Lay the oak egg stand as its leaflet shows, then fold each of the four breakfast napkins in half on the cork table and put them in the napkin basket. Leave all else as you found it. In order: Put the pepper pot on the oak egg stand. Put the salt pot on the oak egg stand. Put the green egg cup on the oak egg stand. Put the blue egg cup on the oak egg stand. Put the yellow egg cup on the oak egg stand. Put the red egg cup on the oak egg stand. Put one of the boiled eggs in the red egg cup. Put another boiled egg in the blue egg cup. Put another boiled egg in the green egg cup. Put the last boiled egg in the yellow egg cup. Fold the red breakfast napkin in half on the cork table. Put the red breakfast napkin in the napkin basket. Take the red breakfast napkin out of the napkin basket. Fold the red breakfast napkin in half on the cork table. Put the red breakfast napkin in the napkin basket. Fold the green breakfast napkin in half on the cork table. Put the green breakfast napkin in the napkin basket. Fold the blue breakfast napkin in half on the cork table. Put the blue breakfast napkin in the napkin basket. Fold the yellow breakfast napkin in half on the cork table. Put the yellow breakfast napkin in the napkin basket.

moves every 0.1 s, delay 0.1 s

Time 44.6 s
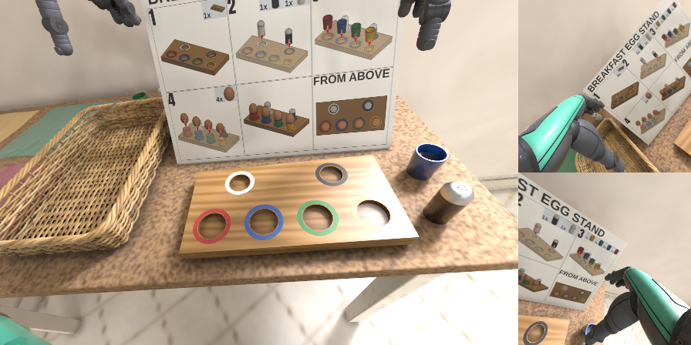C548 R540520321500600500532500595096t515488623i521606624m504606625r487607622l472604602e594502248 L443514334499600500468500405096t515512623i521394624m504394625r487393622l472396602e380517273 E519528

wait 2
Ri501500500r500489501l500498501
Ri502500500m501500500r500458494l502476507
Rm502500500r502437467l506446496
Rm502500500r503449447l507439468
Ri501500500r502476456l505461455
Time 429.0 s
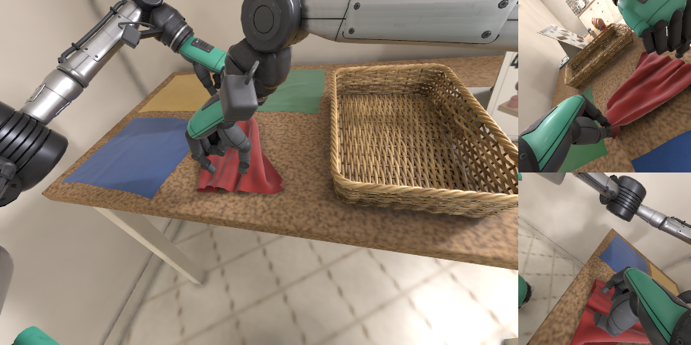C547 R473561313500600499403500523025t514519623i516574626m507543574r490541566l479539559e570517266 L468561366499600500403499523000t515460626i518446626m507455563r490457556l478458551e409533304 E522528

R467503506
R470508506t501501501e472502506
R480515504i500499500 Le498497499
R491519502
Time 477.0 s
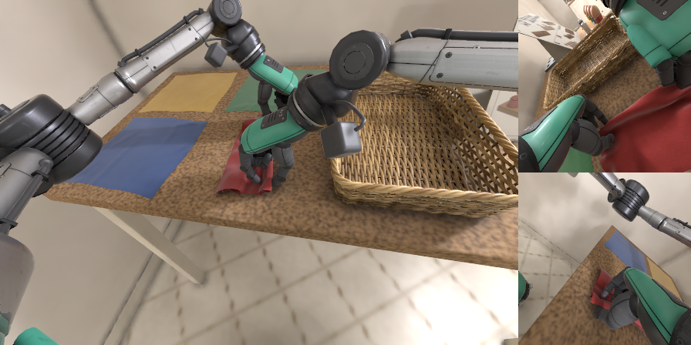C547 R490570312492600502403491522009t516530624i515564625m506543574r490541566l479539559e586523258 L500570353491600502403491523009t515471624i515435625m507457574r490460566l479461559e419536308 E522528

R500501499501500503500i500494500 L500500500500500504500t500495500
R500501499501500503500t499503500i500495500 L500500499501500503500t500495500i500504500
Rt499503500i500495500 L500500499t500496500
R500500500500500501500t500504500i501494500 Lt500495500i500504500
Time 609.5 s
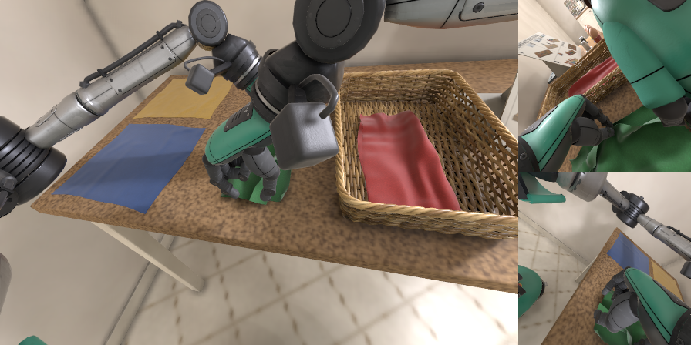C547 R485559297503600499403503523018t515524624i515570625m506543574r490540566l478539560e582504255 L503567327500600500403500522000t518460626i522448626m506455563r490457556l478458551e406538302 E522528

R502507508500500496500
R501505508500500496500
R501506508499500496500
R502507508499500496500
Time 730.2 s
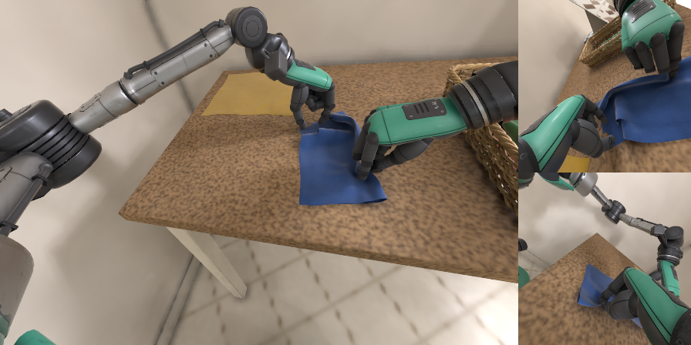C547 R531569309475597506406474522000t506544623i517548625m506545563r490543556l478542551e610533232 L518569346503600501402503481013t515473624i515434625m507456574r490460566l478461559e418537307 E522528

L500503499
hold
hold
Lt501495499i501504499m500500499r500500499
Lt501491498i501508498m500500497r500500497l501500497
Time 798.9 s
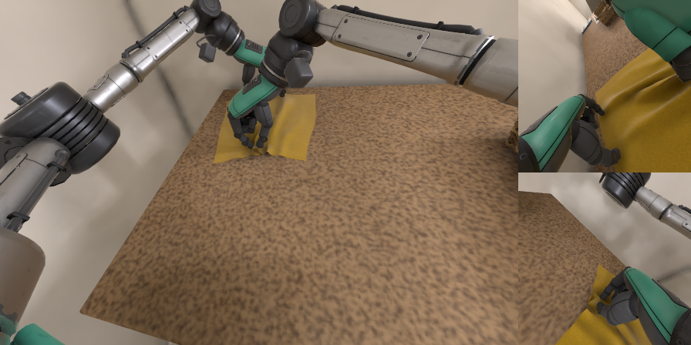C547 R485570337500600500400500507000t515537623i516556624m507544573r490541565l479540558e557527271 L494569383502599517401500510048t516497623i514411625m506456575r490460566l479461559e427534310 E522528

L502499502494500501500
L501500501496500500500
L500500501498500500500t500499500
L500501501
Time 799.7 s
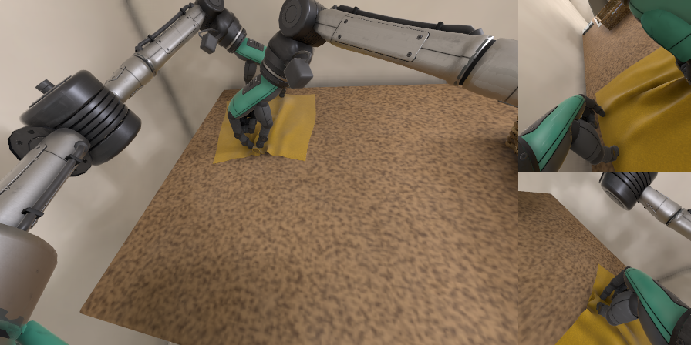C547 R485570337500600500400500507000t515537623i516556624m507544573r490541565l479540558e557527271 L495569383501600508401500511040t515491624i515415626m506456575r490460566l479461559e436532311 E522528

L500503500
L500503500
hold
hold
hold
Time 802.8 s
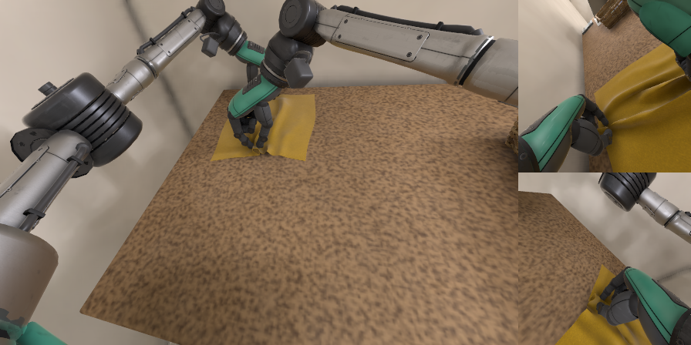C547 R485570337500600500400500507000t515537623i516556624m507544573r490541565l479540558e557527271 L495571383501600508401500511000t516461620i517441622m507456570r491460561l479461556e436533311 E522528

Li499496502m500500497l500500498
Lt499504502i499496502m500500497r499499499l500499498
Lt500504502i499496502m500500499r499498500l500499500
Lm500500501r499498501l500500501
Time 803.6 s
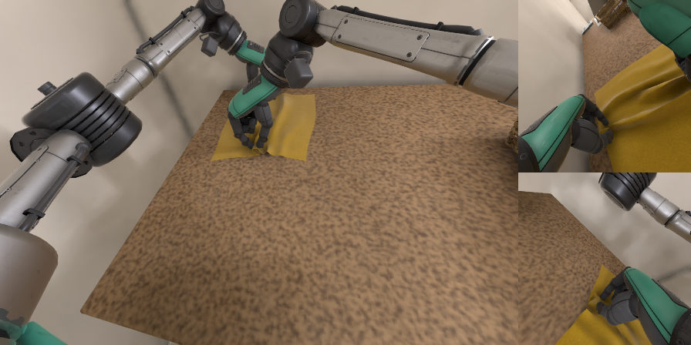C547 R485570337500600500400500507000t515537624i516556624m507544573r490541565l479540558e557527271 L495570383501600508401500511002t515465624i516438624m507456568r490459561l478460555e436533311 E522528

Rt500507498i501493498l501500497 Lt501494498i501505499m500500497r500500497l501499498
Rm500500497r500500497 Li500504499m500500497r500499497l501499498
Rm500500497r500500497l501501498 Lt500495499m500500497r500499497l500499498
Rm500500497l500500498
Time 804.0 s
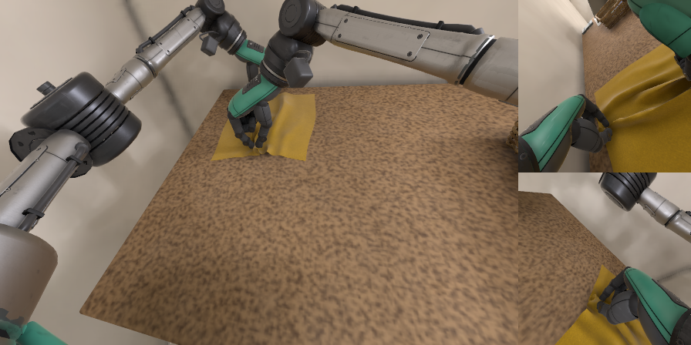C547 R485570336501600500400501507000t515539623i517553624m507544569r491541561l479540556e557527270 L495570383501600508401500511000t516459622i516443623m507456565r490458558l479459553e435532311 E522528

Rm500500497r499500497l500500498 Lm500499498
Rt501506498m500500497l500500498 L500500500i500502500l500500499
Rm500500497r500501497l500501498 Lt500498499i500503500
Rm500500497r500501498l500501498 Lt500497499
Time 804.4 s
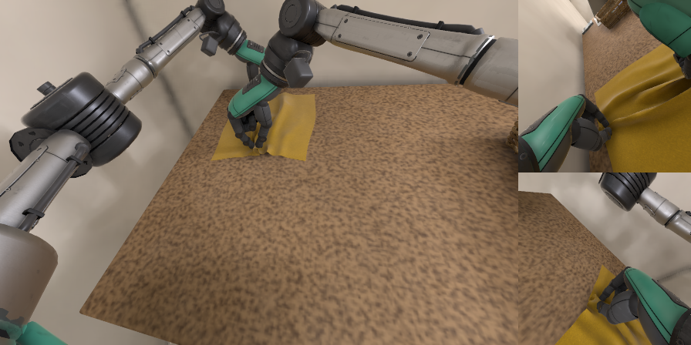C547 R485570336501600500400501507000t515539623i517553624m507544566r490540558l479540553e557527270 L495570383501600508401500511000t516459622i516444624m507455563r490457556l478458551e435532311 E522528

Rm500501498
Rm500501498r500501499l500501499 Lt500496499i500504499
hold
Rr500502499
Lt500495499i501504499
L501500499
hold
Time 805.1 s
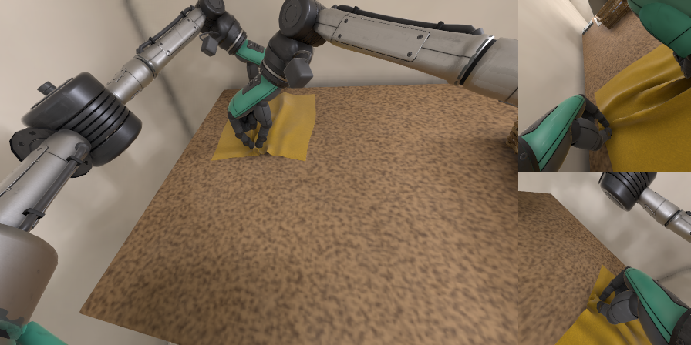C547 R485570337501600500400501507000t515539623i517553624m507545563r490543556l478542551e557527270 L495570383501600508401500511000t516459623i516444624m507455563r490457556l478458551e435532311 E522528

L500500500t500495498i500505498
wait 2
R500498500 L500498500
R500497500500501500500 L500497499
R500496500 L500496499500501500500
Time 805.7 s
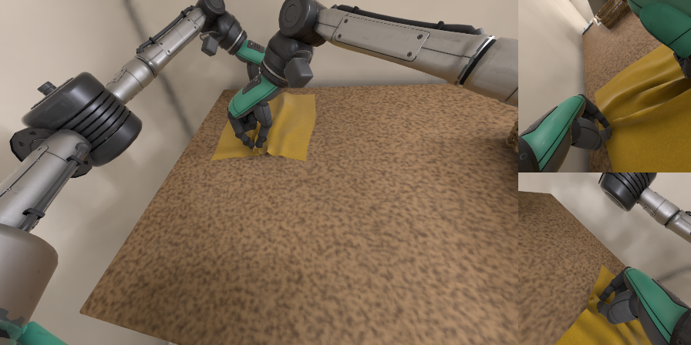C547 R485570336501600500400501507000t515539623i517553624m507545563r490543556l478542551e557527270 L495570383501600508401500511000t516458623i516444624m507455563r490457556l478458551e436532311 E522528

R500495500 L500495499
R500495500500501500500 L501495499501501500500
R500495500e502494498 L501495499
R500495500500501500500 L500494499
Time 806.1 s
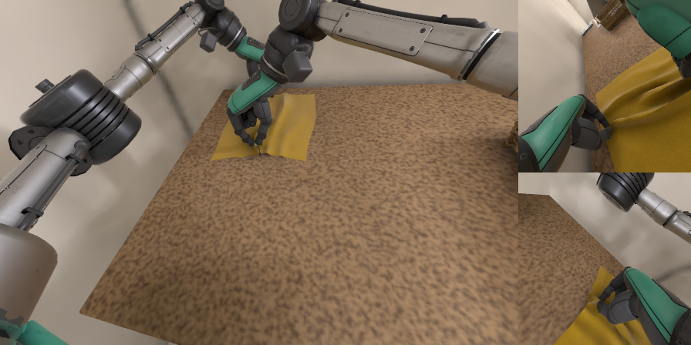C547 R485568337501600500400501508000t515539623i517553624m507545563r490543556l478542551e557526270 L495568383501600509401500512000t516458623i516444624m507455563r490457556l478458551e436532311 E522528

R500494499500501500500 L500494499500501500500
R500493499500502500500 L500493499
R500493500 L500493499500501500500
R500492500500501501500 L500492498
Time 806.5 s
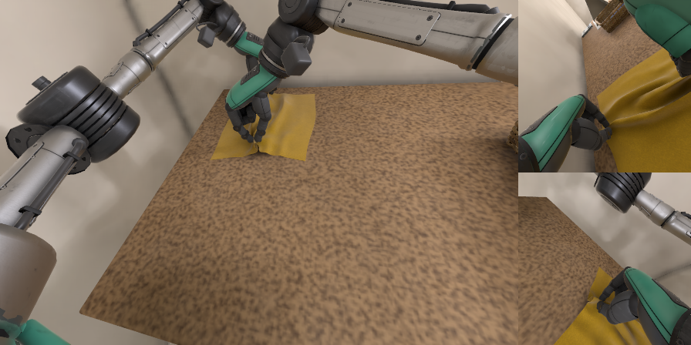C547 R485565336501600500401501510000t515539623i517553624m507545563r490543556l478542551e558524270 L495566383501600509401500513000t516458623i516444624m507455563r490457556l478458551e436531311 E522528

R500492500500502501500 L500492498501501500500
R500492500500502500500 L500491499501502500500
R500492499500502500500 L500491499
R500493499 L501493498
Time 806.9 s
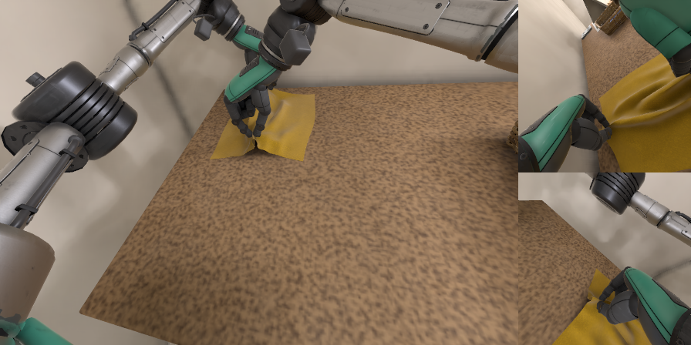C547 R485562337500600500401500513000t515539623i517553624m507545563r490543556l478542551e558523270 L495562382501599510401500515000t516458623i516444624m507455563r490457556l478458551e436529311 E522528

R500494500500501500500 L501494498500501500500
hold
hold
hold
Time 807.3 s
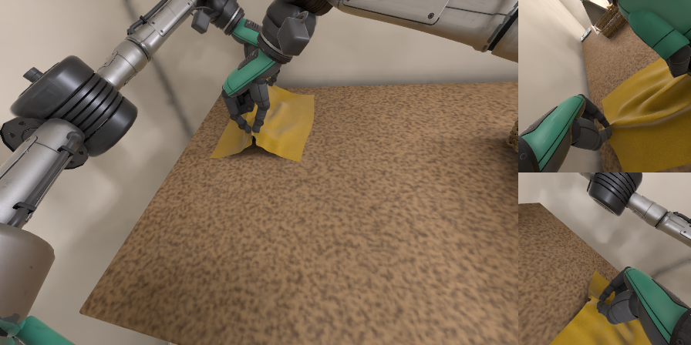C547 R485560337500600500401500514000t515539623i517553624m507545563r490543556l478542551e558522270 L495560382501599510401500517000t516458623i516444624m507455563r490457556l478458551e437528311 E522528

hold
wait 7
R502495499500501500500 L502496499
R505491498 L504491498
R508487496501501500500 L507487497500501500500
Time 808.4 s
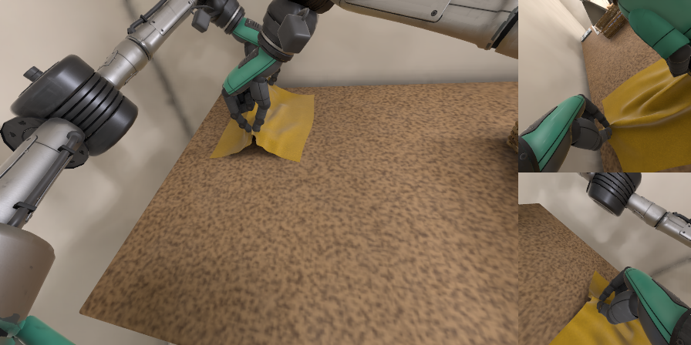C547 R486558336500600500401500515000t515539623i517553624m507545563r490543556l478542551e559521269 L496559382501599510401500517000t516458623i516444624m507455563r490457556l478458551e437528311 E522528

R509484495500502500500 L509484497
R511482495500503500500 L513481496500502500500e512486498
R513480494e514487493 L515480494
R516480492500502500500 L516480493500502500500
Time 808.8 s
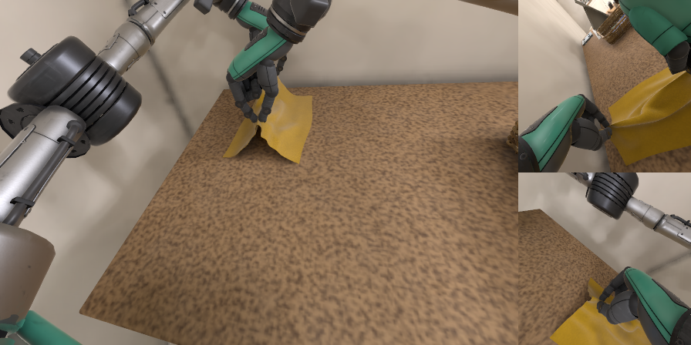C547 R490552334500600500402500518000t515539623i517553624m507545563r490543556l478542551e563518268 L500552380502600510402500519000t516458623i516444624m507455563r490457556l478458551e441524311 E522528

R517481491500502500500 L516481492
R517484490499502500500 L518483491499501500500
R518484490 L518483491
R518485488500501500500 L519485489499501500500
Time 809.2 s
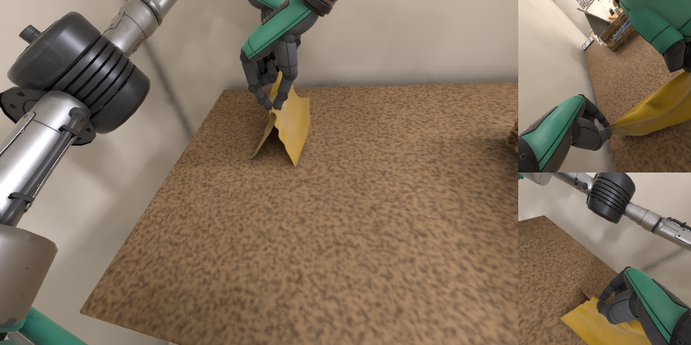C547 R497544331500600500402500521000t515539623i517553624m507545563r490543556l478542551e571514265 L508545377502600509402500521000t516458623i516444624m507455563r490457556l478458551e446519310 E522528

R519487487500502500500 L519486488
R519489486 L520488487499501500500
R519490486e518493488 L520490487
R519491485 L520491486498500500500
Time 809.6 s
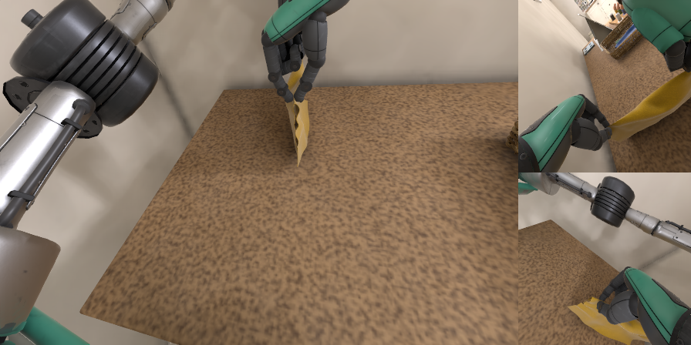C547 R506539325499600500403499523000t515539623i517553624m507545563r490543556l478542551e579513260 L516539371502600508402500522000t516458623i516444624m507455563r490457556l478458551e451517309 E522528

R519491484 L520492485498500500500
R520493484 L520493484498500501500
R520494485 L520494485
R520495484 L520494485498500500500
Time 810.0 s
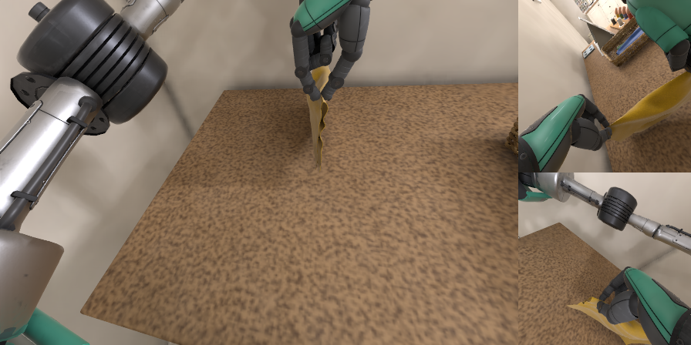C547 R514536318499600500403499523000t515539623i517553624m507545563r490543556l478542551e588512254 L525536365501600505402499522000t516458623i516444624m507455563r490457556l478458551e454516309 E522528

R520496484 L520495485
R520496484e516499485 L521496484499500500500
R520497484 L521497484499500500500
R521498484 L520498485498500500500e508496497
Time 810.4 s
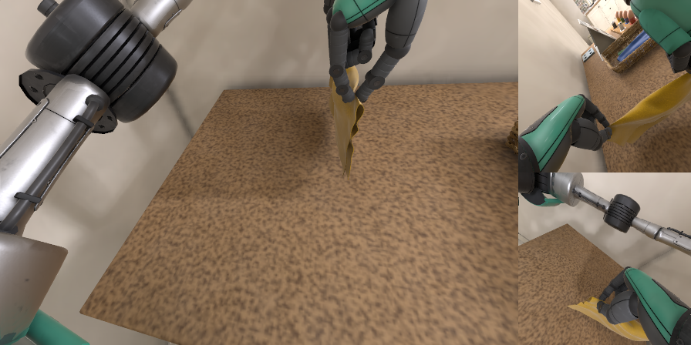C547 R522534312499600500403499523000t515539623i517553624m507545563r490543556l478542551e595512248 L533534359500600503402500522000t516458623i516444624m507455563r490457556l478458551e458515308 E522528

R521498485 L521498485
R520498484 L521499484499500500500
R520499484 L521500485
R518500487 L518500487499500500500
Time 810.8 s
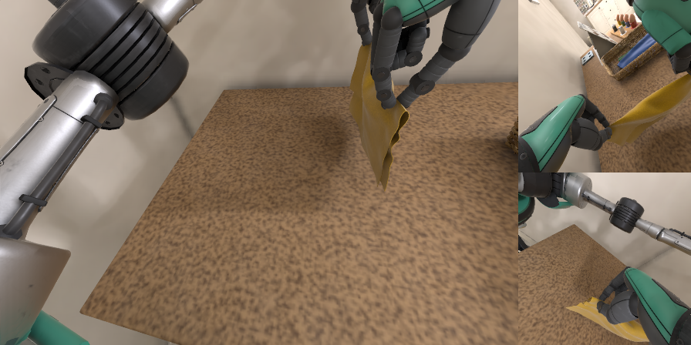C547 R532534304499600500403499523000t515539623i517553624m507545563r490543556l478542551e602513240 L543534351500600501402500522000t516458623i516444624m507455563r490457556l478458551e462514307 E522528

R515500489 L515499489
R511500491 L511499492
R508499494 L508499494
R504499497 L504500496
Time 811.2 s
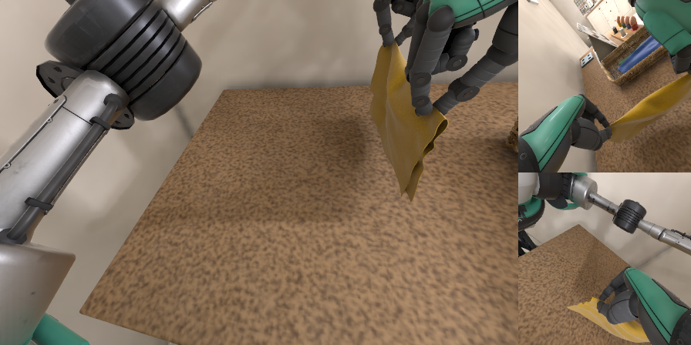C547 R538534300499600500403499523000t516539623i517553624m507545563r490543556l478542551e606515234 L549534347500600500402500522000t516458623i516444624m507455563r490457556l478458551e465514305 E522528

Re500496498
hold
hold
R500501499
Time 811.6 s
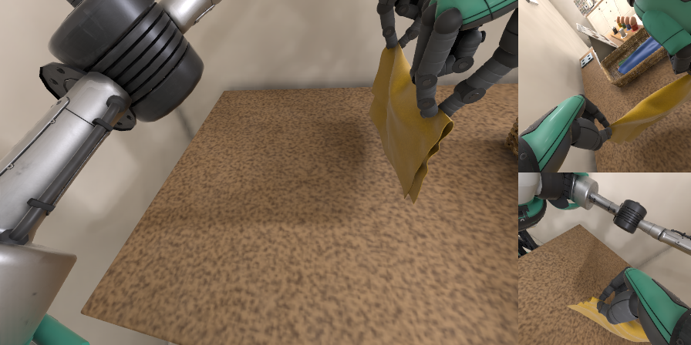C547 R539534300500600500403500523000t516539623i517553624m507545563r490543556l478542551e607515233 L549534346500600500402500522000t516458623i516444624m507455563r490457556l478458551e466514305 E522528

hold
hold
hold
hold
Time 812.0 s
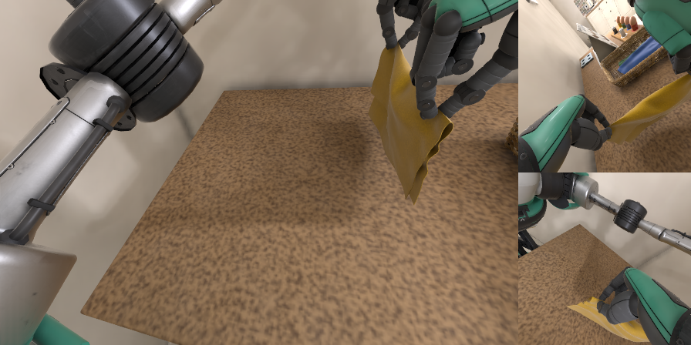C547 R539534300500600500403500523000t516539623i517553624m507545563r490543556l478542551e607515233 L549535346500600500402500522000t516458623i516444624m507455563r490457556l478458551e466514305 E522528

hold
hold
hold
hold
hold
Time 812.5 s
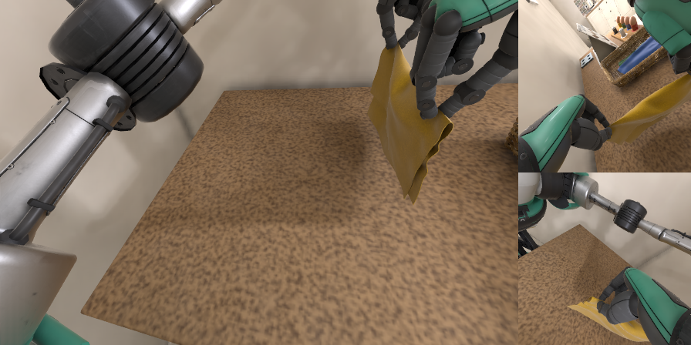C547 R539534300500600500403500523000t516539623i517553624m507545563r490543556l478542551e607515233 L549535346500600500402500522000t516458623i516444624m507455563r490457556l478458551e466514305 E522528

hold
hold
R496501501 L496501500
R493503501 L493503501
R489505502500500499500 L489506502499500500500
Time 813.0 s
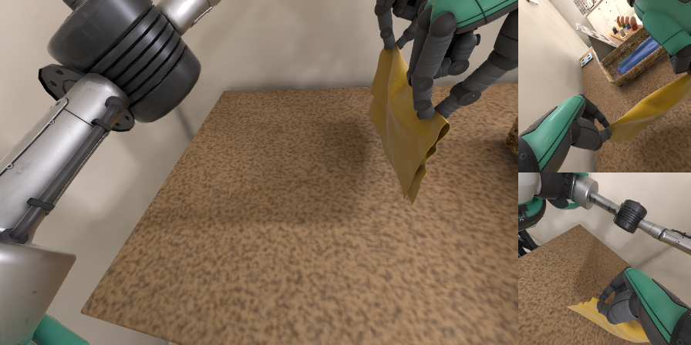C547 R538535300500600500403500523000t516539623i517553624m507545563r490543556l478542551e607515234 L548535347500600500402500522000t516458623i516444624m507455563r490457556l478458551e465515306 E522528

R486507503 L486507503
R483509503 L483508503500500499500
R481510503500500499500 L481509503500500499500
R480510504 L480510503
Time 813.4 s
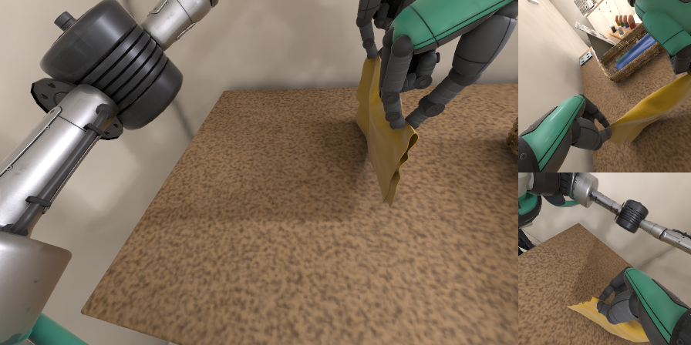C547 R532538301501600500403501523000t516539623i517553624m507545563r490543556l478542551e605516237 L542539348501600500402501522000t516458623i516444624m507455563r490457556l478458551e458518308 E522528

R481510504 L480510503499500499500
R481510504500500499500e492497510 L480510503
R480510504e490496511 L480510504500500499500e478507503
R480509504500500499500e490498512 L480510504500500499500e479505502
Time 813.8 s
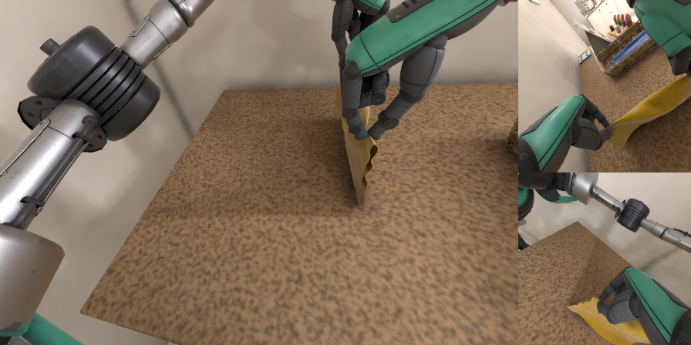C547 R523542303502600499403502522000t516539623i517553624m507545563r490543556l478542551e601515241 L533543349502600499402502521000t516458623i516444624m507455563r490457556l478458551e448522311 E522528

R480509503500500499500e490498511 L480509504499500499500
R480510503500500499500 L481511503499500499500
R481510504500500499500 L481510504500500498500
R481511504500500499500 L481510504
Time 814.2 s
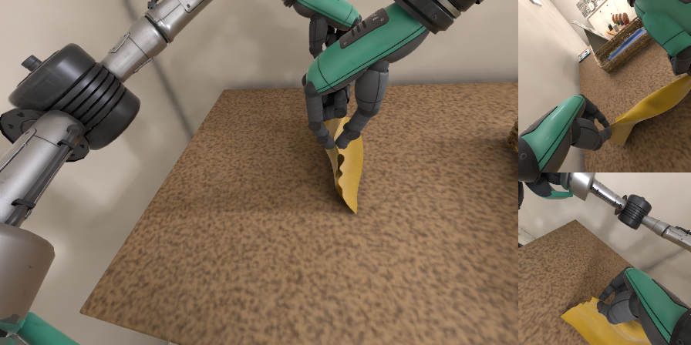C547 R515547305504600499403504522000t516539623i517553624m507545563r490543556l478542551e597514247 L525547351504600499402504521000t516458623i516444624m507455563r490457556l478458551e439525311 E522528

R481511504500500499500 L480512504499500499500
R481511504500500499500 L481512503
R482512504500500498500 L482512503499501499500
R482513503 L482512504
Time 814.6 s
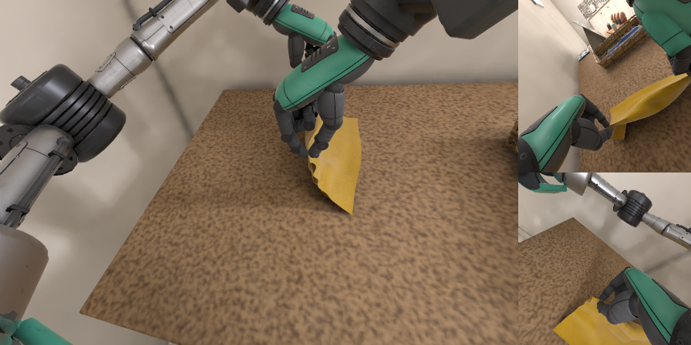C547 R506552307506600498403506522000t516539623i517553624m507545563r490543556l478542551e592515252 L517552353506600498403506521000t516458623i516444624m507455563r490457556l478458551e431529311 E522528

R482512503500500499500e488499509 L481513504500500499500
R482513503 L482513503500500499500
R482513503500500499500 L482513503499500499500e484505495
R483513504 L483513503
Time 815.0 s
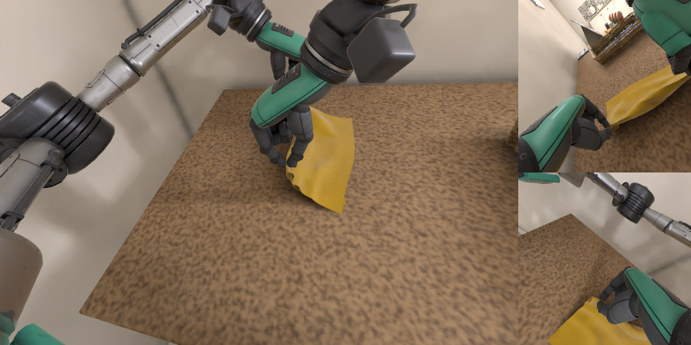C547 R499558308508600498403508522000t516539623i517553624m507545563r490543556l478542551e586515256 L509558355508600498403508522000t516458623i516444624m507455563r490457556l478458551e425533310 E522528

R484514503 L483514503
R484515503 L484514503
R484513503501500501500 L484513503
R485511503501500502500 L485512503501500501500
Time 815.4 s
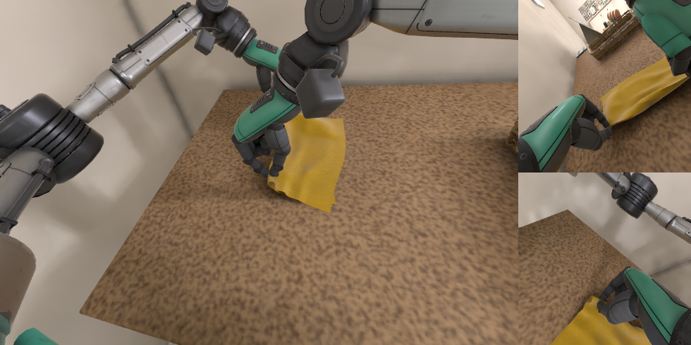C547 R492564310508600498403509522000t516539623i517553624m507545563r490543556l478542551e581517260 L502564356508600497403508522000t516458623i516444624m507455563r490457556l478458551e419536308 E522528

R487509502501500502500 L487510502501500502500
R491507501501500502500 L491507501500500503500
R494505501 L493504501
R497502501 L496502501
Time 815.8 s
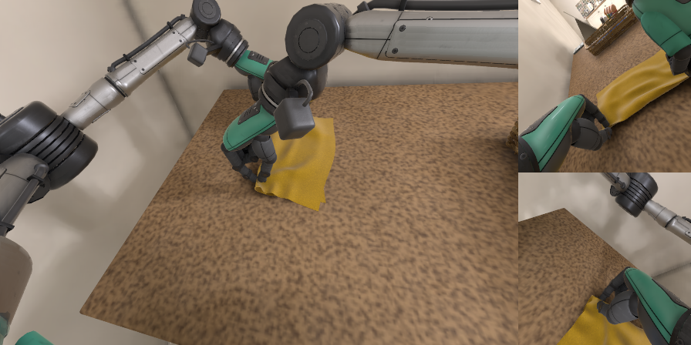C547 R487568311506600499403506522000t516539623i517553624m507545563r490543556l478542551e578520263 L497568357505600498403506522000t516458623i516444624m507455563r490457556l478458551e416537307 E522528

R499500500500500501500e499497500
L500499500501500500500
hold
hold
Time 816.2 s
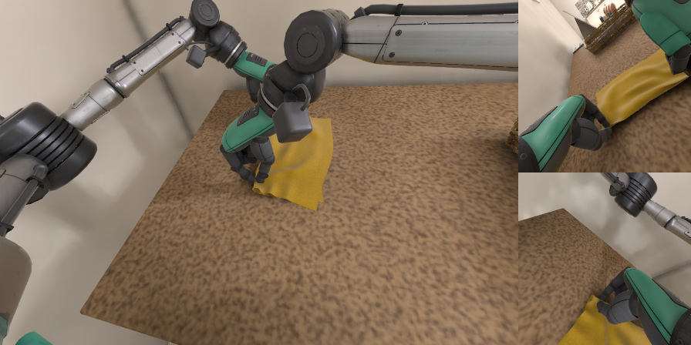C547 R486568312505600499403505522000t516539623i517553624m507545563r490543556l478542551e577519263 L496569358505600499403505522000t516458623i516444624m507455563r490457556l478458551e416537307 E522528

L502500500500501501500
L503499499500502501500t500502500i500499500m499500502r500500502l500501501
L504499499500503501500t499515501i499488501m499501504r500502506l501501503
L503499499500503502500t500523501i499480501m499501510r500502505l501502507
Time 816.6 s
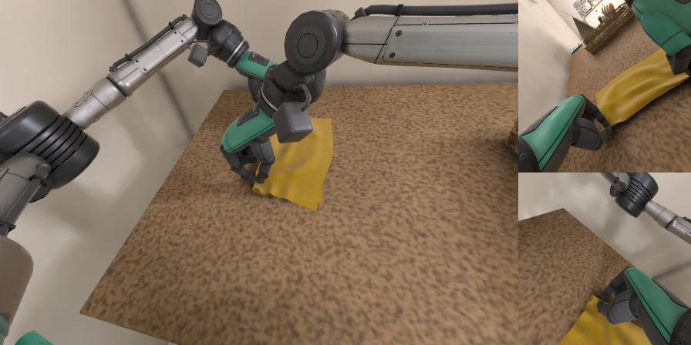C547 R486568311505600499403505522000t516539623i517553624m507545563r490543556l478542551e577519263 L497569358504600499403504524000t516459623i516443624m506455564r490458557l478459551e417537307 E522528

L503499499501503502500t500521501i499482501m500501506r500502507l501501505
L504499499501503501500l500501502
L504499499500502501500m500500502r500500504l500500502
L503499499500502501500m500500503
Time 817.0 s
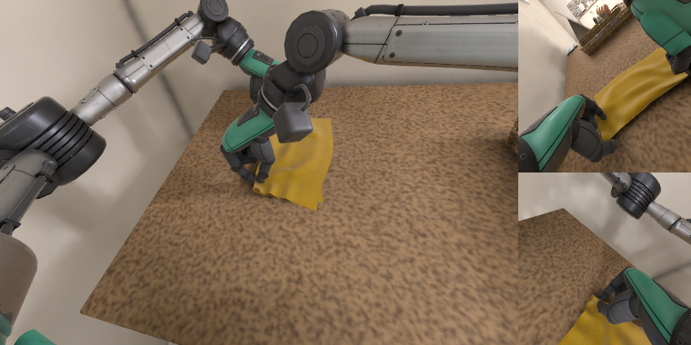C547 R486568312505600499403505522000t516539623i517553624m507545563r490543556l478542551e577519263 L499569357502600499404502528026t515482624i515424625m506457571r490460565l478460557e420537308 E522528

L503499499501503501500m500500503
L503500500501503501500l500500501
L503500500
hold
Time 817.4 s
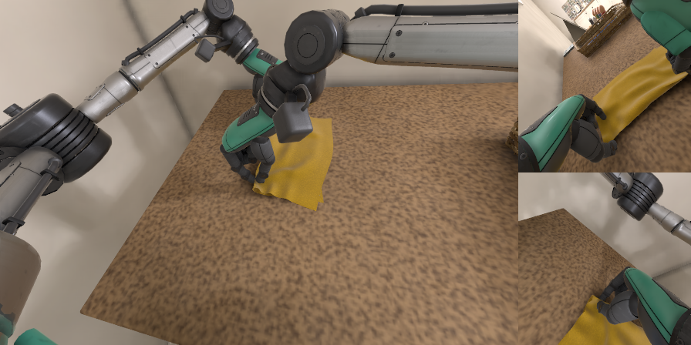C547 R486568312505600499403505522000t516539623i517553624m507545563r490543556l478542551e577519263 L500569357500600500405500532027t515483624i515424625m506457574r490460566l478460559e422536309 E522528

L501501499
L500503499
L500504500
L500503500
